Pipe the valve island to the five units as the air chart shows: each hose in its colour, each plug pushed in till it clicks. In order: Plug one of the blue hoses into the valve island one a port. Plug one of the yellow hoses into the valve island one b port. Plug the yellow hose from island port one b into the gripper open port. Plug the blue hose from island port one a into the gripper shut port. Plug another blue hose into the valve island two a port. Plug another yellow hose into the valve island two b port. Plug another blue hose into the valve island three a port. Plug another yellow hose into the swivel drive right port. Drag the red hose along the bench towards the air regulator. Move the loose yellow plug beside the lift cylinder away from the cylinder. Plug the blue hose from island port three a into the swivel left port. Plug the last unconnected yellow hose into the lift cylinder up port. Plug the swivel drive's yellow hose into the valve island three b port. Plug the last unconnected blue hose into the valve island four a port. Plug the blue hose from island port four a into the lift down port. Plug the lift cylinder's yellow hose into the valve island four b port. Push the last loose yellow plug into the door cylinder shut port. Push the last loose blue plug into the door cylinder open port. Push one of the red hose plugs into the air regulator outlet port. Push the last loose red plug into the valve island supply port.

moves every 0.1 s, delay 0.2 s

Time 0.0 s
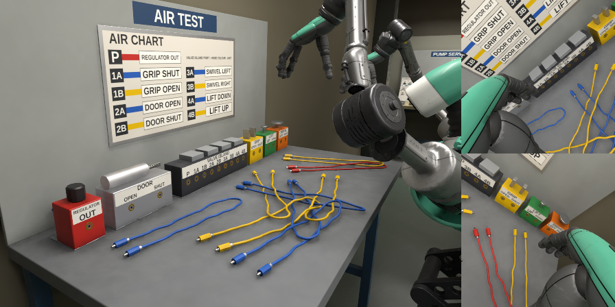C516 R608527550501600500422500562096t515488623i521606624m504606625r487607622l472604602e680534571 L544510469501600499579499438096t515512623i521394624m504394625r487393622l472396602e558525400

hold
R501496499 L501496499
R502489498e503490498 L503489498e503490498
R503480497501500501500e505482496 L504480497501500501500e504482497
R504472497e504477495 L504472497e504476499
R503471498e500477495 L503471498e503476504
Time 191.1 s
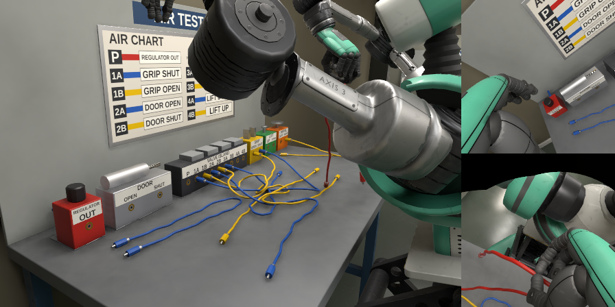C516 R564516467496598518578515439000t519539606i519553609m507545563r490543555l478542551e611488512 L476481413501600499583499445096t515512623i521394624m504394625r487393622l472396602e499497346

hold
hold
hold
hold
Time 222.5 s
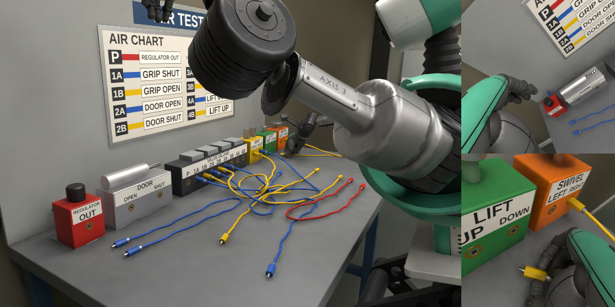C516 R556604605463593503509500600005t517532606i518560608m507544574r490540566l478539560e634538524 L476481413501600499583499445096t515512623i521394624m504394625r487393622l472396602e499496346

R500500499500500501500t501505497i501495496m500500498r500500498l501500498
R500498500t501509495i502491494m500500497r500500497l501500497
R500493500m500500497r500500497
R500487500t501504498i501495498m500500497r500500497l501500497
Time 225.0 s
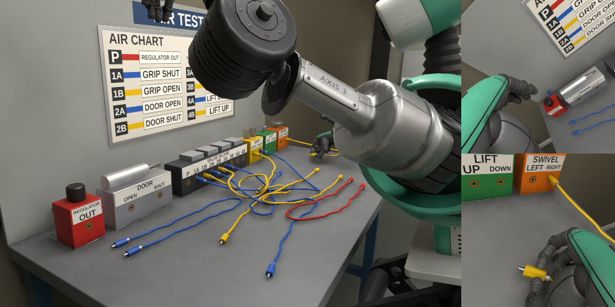C516 R583599580463593494482499598002t518534606i522557608m507545562r490543556l478541551e669527511 L476481413501600499583499445096t515512623i521394624m504394625r487393622l472396602e499496346

R500504501
R500500500i501494497
hold
hold
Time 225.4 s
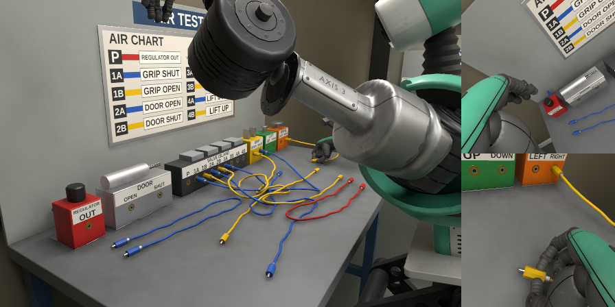C516 R584603580463593492481500598003t517534606i518558609m507545562r490543556l478541551e669528511 L476481413501600499583499445096t515512623i521394624m504394625r487393622l472396602e499496346

hold
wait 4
Rt501502499i501496498
R500500500500500501500t500501500i500499500
R500500500500500502500t500499500i500501500
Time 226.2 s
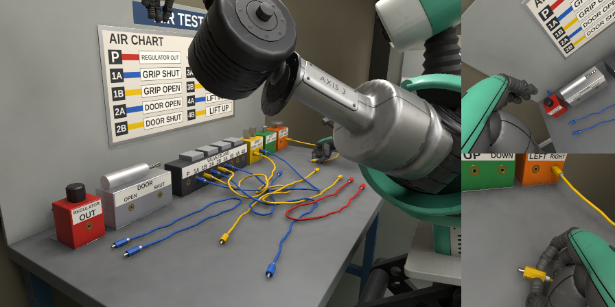C516 R584603580463593493481500598003t517534606i518558609m507545562r490543556l478541551e669528511 L476481413501600499583499445096t515512623i521394624m504394625r487393622l472396602e499496346

R501498500t500498500i500502500
R501491500t500497499i500502499
R500482500i500502499
R500470499500501499500t500492501i499509499m500499504r500498502l500499502
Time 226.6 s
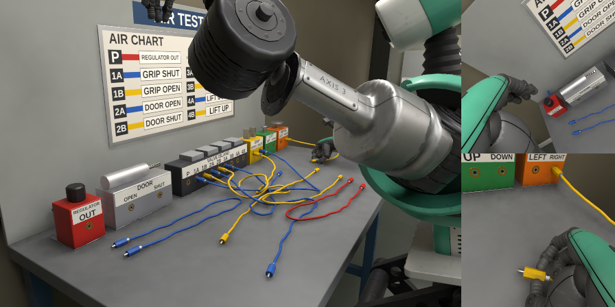C516 R584603580462592492481500598005t517532607i518560609m507545562r490543556l478541551e669528510 L476481413501600499583499445096t515512623i521394624m504394625r487393622l472396602e499496346

R499462498500502499500t499489500i498512499m500499506r500499504l501498505
R495463493500507499500t500493500i499509499m500500506l500499504
R492472489500513499500m499500506r500499506l500499502
R489484486500518499500t500501500m499500505l500500502
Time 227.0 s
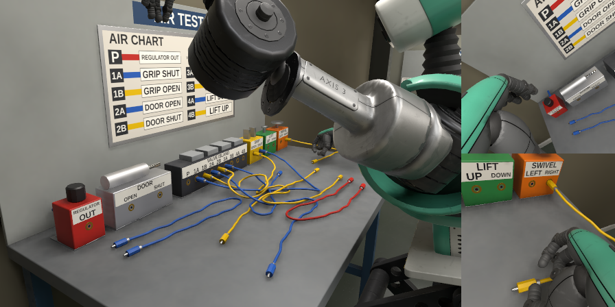C516 R583592580462592493482500598017t517524607i517568608m507544566r490541558l478540553e672526508 L476481413501600499583499445096t515512623i521394624m504394625r487393622l472396602e499496346

R487495486499519499500m500499505r500499505
R487500486499519500500r500500502
R487502487500519500500r500500502l500500502
R488501486500519500500
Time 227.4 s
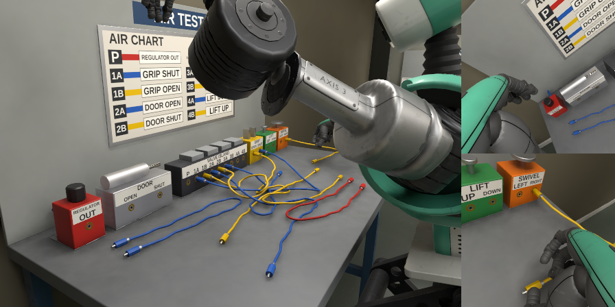C516 R579584575463593502505500600021t517522606i517572607m506544573r490540564l478540556e671526509 L476481413501600499583499445096t515512623i521394624m504394625r487393622l472396602e499496346

R487501486500519500500l500500502
R487501486499519499500
R487501486499519499500
R487501486499519499500
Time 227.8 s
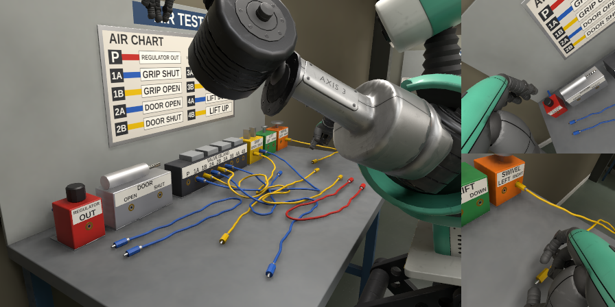C516 R575584570464593512532500595020t517522606i517572607m507543574r490540566l478540558e664528514 L476481413501600499583499445096t515512623i521394624m504394625r487393622l472396602e499496346

R487501486500519500500l501499501
R487501486500519500500
R488502486500519499500e468506511
R487502486499519499500e466504510
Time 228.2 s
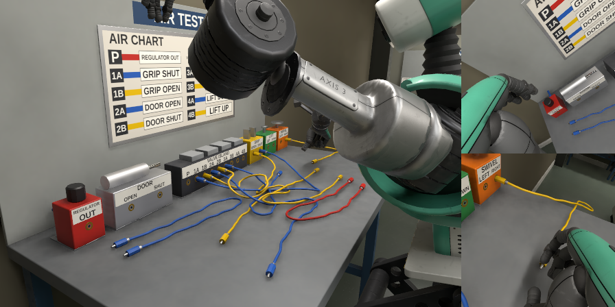C516 R569585564469593521556500583020t517522606i517572607m507543574r490540566l478539559e653532520 L476481413501600499583499445096t515512623i521394624m504394625r487393622l472396602e499496346

R487500487499519500500
R487501486499519500500
R487501486500519500500
R486501486500519499500e465502504
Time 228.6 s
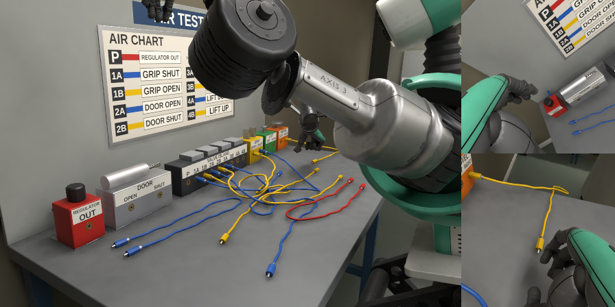C516 R564585559476593528577500564020t517522606i517572607m507543574r490540566l479539560e640534524 L476481413501600499583499445096t515512623i521394624m504394625r487393622l472396602e499496346

R486501486499519499500e464488503
R487500486499519500500e465477501
R488499487500519500500e467474499
R488500487500519500500e467479497
